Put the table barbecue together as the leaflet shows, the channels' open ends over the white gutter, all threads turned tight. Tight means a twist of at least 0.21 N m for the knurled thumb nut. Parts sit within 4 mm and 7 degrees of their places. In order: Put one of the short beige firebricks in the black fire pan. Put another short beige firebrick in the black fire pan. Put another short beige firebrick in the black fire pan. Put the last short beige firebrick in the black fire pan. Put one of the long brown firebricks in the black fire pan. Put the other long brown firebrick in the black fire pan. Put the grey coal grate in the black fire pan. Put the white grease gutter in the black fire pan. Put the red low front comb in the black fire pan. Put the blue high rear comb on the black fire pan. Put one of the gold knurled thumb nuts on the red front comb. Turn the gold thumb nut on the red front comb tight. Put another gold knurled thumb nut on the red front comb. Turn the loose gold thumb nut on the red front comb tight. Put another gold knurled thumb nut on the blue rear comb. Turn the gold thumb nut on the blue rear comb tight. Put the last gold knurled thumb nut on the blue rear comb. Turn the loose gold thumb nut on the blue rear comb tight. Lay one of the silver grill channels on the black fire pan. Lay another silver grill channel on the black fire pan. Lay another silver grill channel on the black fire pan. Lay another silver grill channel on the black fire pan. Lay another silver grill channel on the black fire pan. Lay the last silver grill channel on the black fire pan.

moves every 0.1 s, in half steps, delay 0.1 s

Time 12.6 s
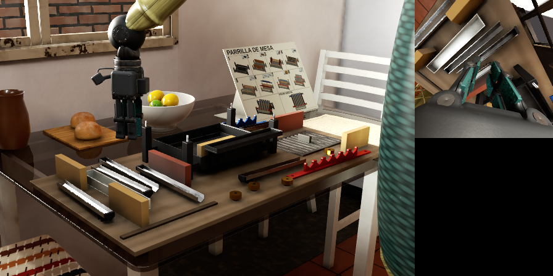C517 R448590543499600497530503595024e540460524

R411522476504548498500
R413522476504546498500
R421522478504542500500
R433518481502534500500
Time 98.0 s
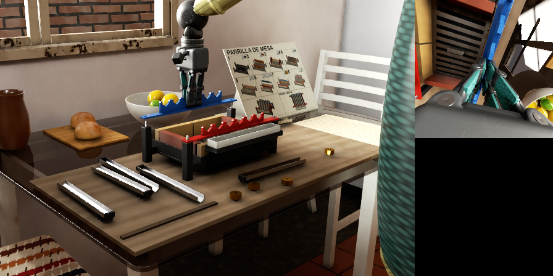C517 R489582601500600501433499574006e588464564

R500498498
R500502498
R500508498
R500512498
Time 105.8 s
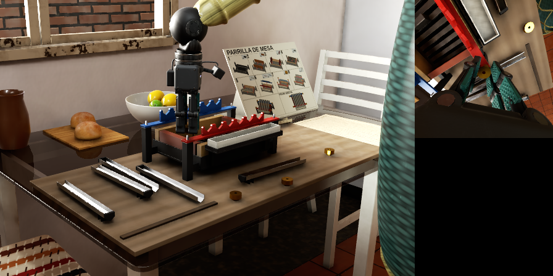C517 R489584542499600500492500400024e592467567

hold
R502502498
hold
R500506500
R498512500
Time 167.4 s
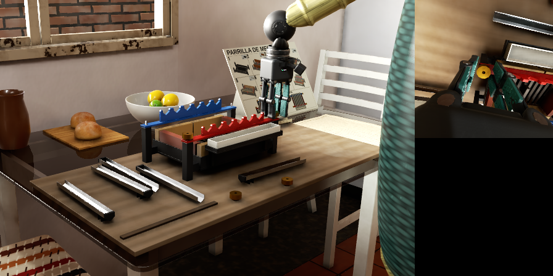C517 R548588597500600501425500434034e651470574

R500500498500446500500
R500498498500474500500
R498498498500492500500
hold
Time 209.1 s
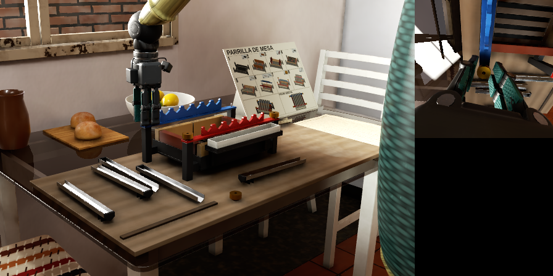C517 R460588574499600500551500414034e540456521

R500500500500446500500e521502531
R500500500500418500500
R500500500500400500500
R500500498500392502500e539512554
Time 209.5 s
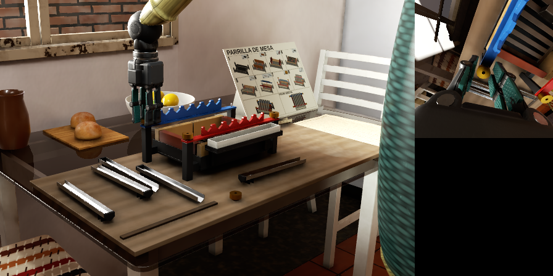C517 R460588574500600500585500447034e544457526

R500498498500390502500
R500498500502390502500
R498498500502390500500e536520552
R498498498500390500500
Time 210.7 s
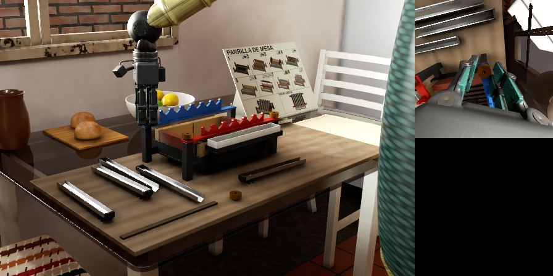C517 R460588574500600500465500594034e564471555

R500500500502390502500
R500500500500390500500e519532525
R500500498500390500500
R500500500500392500500e517532523
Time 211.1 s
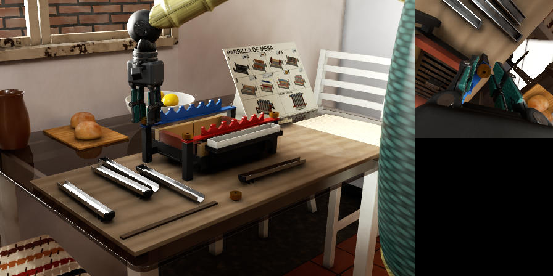C517 R460588573500600500407500536034e569478561

R500500500500394500500
R500500498500394500500e515530519
R500500498502394502500
R500502500502394502500
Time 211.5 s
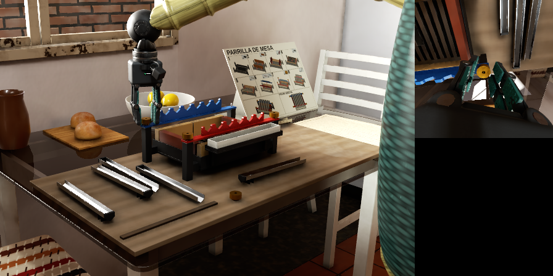C517 R460588573500600500409500458034e572484565

R500500500500396500500e507526512
R500500498500416500500
R500500500500444500500
R500500500500468500500
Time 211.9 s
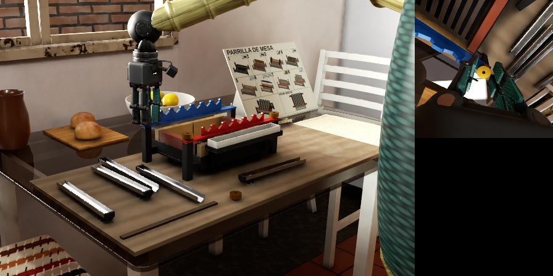C517 R460588573499600500456500410034e574489568

R500500498
hold
hold
R500498500500500500481
hold
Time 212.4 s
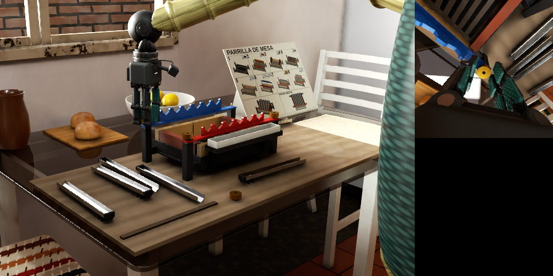C517 R460588573499600500464500407034e575490569

R500500498
R500500498
R500500498500508500500e500504502
R500500498500532500500e498500500
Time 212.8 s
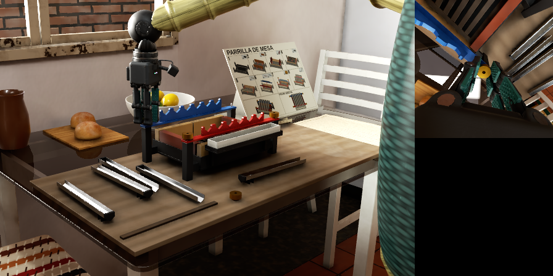C517 R460588573499600500464499407024e575490569

R500500498500558500500
R500500498500584500500
R500500498500598498500e491478488
R500500498498604498500
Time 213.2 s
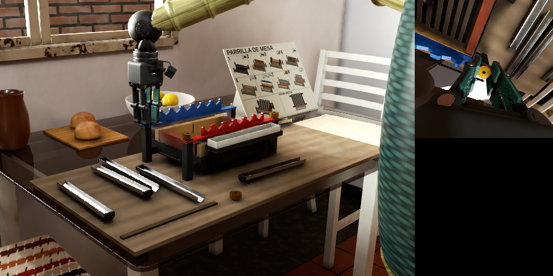C517 R460588573499600500430499428023e574487567

R500500498498606500500
R500498498500606500500e487474483
R500498498500606498500
R500498498500608498500
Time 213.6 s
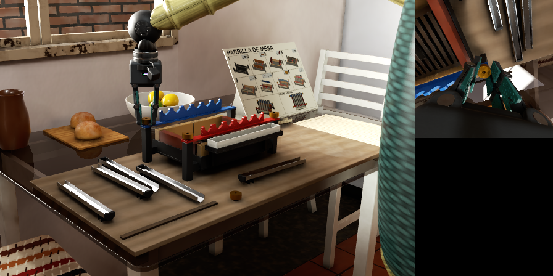C517 R460588573499600500400499509023e571481563

R500498498500608498500e483472479
R500498498498610500500
R500498498498612500500
R500500498498610498500e477470469
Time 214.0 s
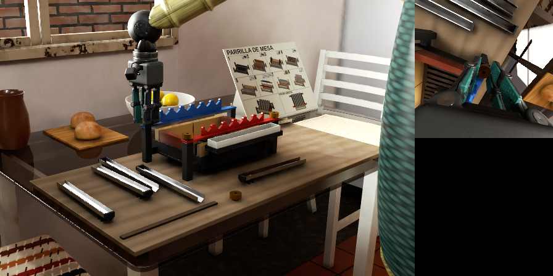C517 R460588574499600500439499579023e567474558

R500500498498610498500
R500500498498610498500e476472467
R500500498498610498500
R500500498498612498500e472472463
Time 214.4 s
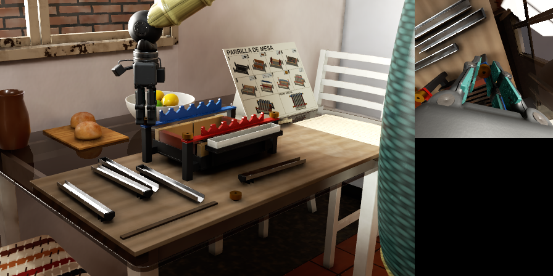C517 R460588574499600500517500599023e562467551

R500500498498612498500
R500500498498610498500e470476461
R500500498500610498500
R500500498500610498500
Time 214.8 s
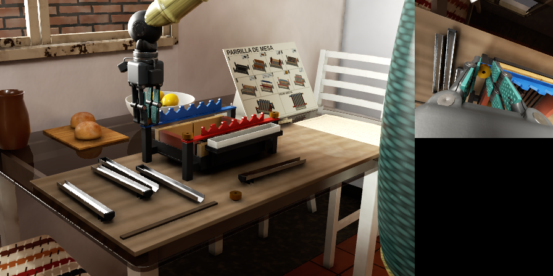C517 R460588574499600500579501562023e557463544

R500500498500610498500e468482454
R502500498498610498500
R502500500498610498500
R502500500500612498500
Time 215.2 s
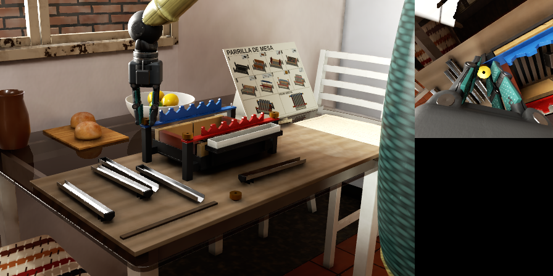C517 R460588574499600500599501484023e550459534

R500500498500608496500
R500500498500584498500e470498461
R500500500500552498500
R502500500500526498500
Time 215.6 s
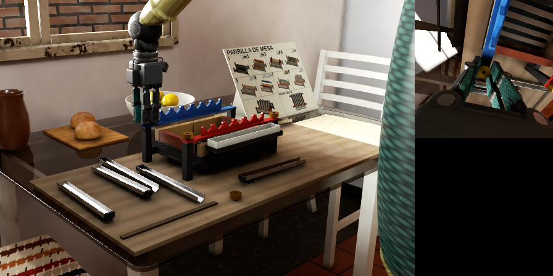C517 R460588574499600500557501418023e542457523

hold
hold
R502500500500500500511
hold
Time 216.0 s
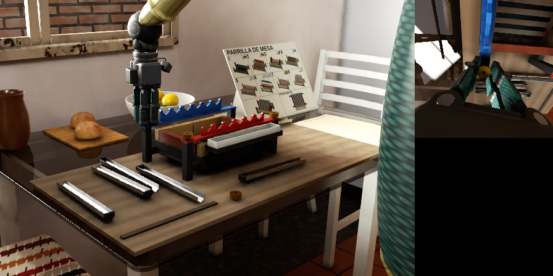C517 R460588574499600500551501414023e541456522

R500500500
hold
R500500498500496500500
R500500498500476500500
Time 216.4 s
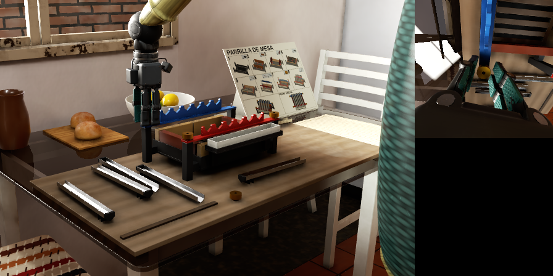C517 R460588574499600500551501414035e541456522

R500498500500450500500
R500498500500422500500
R500500500500402500500
R500500500500390500500e537512556
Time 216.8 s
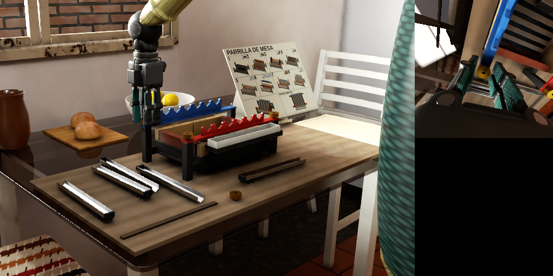C517 R460588574499600500577501437035e544457526

R500500500500388502500
R500498500500390502500
R500500498500390500500e534522548
R498500498502390500500
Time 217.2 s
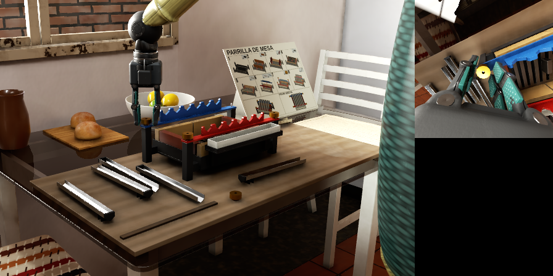C517 R460588574499600500597501524035e554461540

R498500500502390502500e534526548
R500498500500390502500
R500498500500390500500
R500500498500390500500e526532539
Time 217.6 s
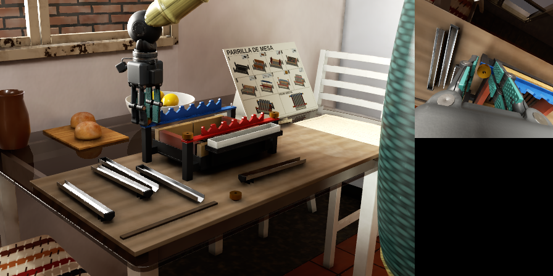C517 R460588574499600500556500583035e559465548

R498500498500390500500
R500500500500390500500
R500498500500390502500e524532533
R500500498500390502500
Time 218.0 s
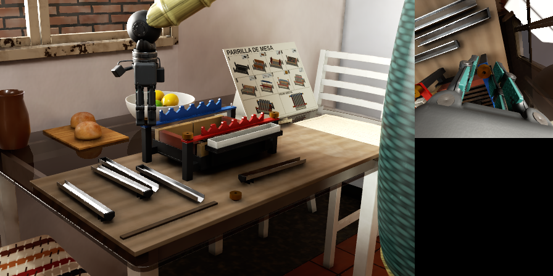C517 R460588574500600500476500597035e564472555

R500502498502390500500e521534529
R498500498502390500500
R500500500500390500500
R500500500500392500500e517530521
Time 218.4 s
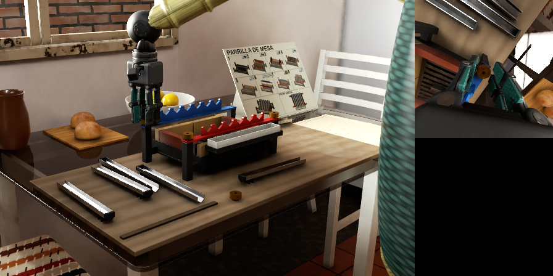C517 R460588573500600500408500539035e570480562

R502502500500394502500
R500500500500394502500
R500500500502394500500e513528517
R500500498502394500500
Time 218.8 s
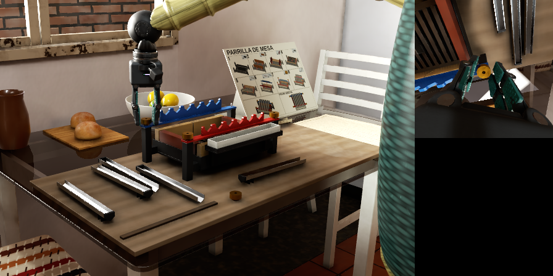C517 R460588574499600500405499470035e572485566

R500502498500396500500
R500500500500414500500e508522510
R500498500500438500500
R500500498500466500500
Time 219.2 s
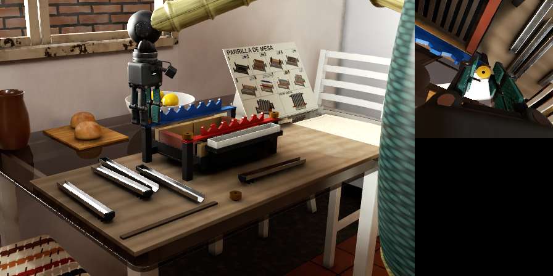C517 R460588573499600500450500413035e574490568

R500500498500488500500
hold
hold
R500500500500500500481
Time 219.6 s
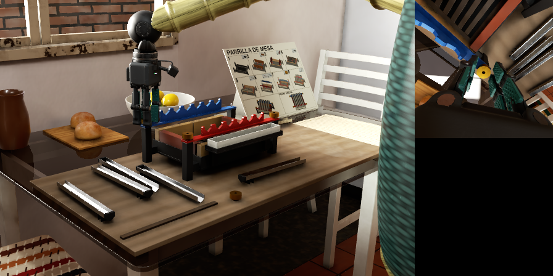C517 R460588573499600500464500407035e575491569

hold
hold
hold
R500498498500506500500
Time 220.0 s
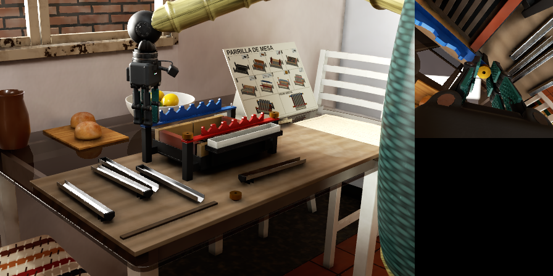C517 R460588573499600500465500406024e575491569

R500498498500530500500
R500498498500556500500e496490496
R500498498500580500500
R500498498500598500500
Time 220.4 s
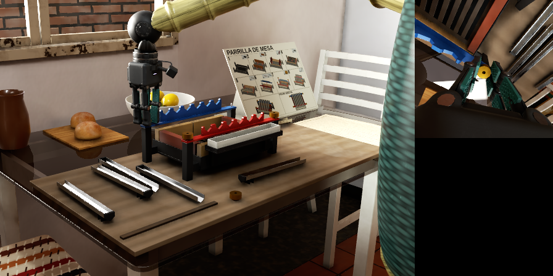C517 R460588573499600500445500416024e574490568

R500498498500604500500e489478487
R498498498498606500500
R500498498498606500500
R500498498500606500500e487470481
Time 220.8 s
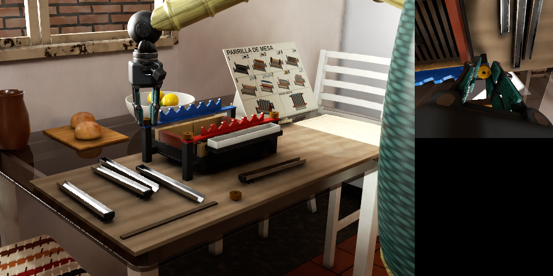C517 R460588573499600500403499477024e572485566

R500498498500606498500
R500498498500608498500e483474479
R500498498498610498500
R500498498498612500500
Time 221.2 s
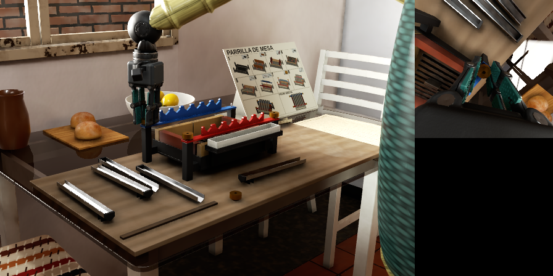C517 R460588573499600500416499554024e569478561

R500498498500612498500e477468471
R500498498500610498500
R500498498498610498500
R500498498498610500500e476468465
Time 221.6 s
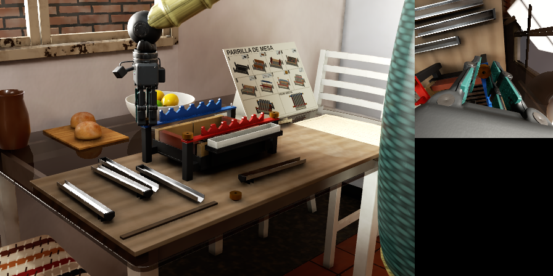C517 R460588574499600500484500599024e565472555

R500498498500610498500e476472465
R500498498500612498500
R500498498498612498500
R500498498500610500500
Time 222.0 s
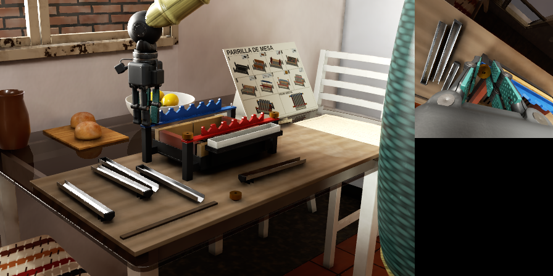C517 R460588574499600500562500578024e559465548

R500498498500610498500e470476457
R500498498500612498500
R500498500500600500500
R500498500500584500500
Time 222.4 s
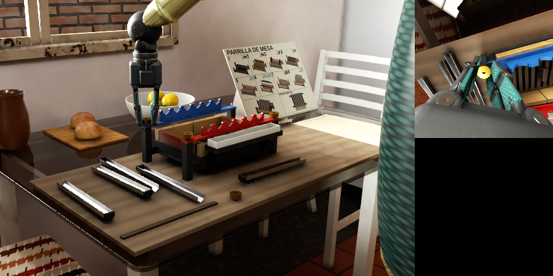C517 R460588574499600500600501508025e552460538

R500498500500566500500
R500498500500552500500
R502498500500532500500
R500498500500512498500
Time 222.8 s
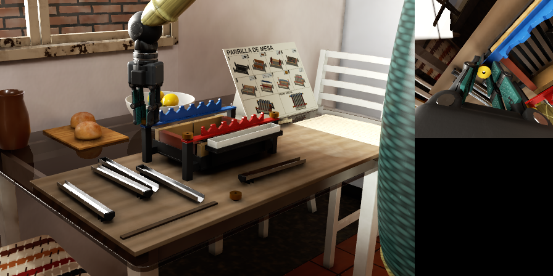C517 R460588574499600500591501459025e547458531

R500498500500504498500
hold
R500498500500502500500
R500498500500518500500e500500498
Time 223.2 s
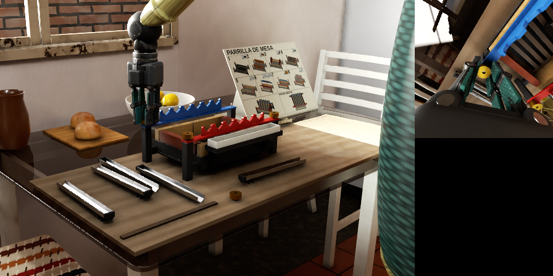C517 R460588574500600500589500454024e546458530

R500498500500538500500
R500498500500532500500
R500500500500514500500
hold
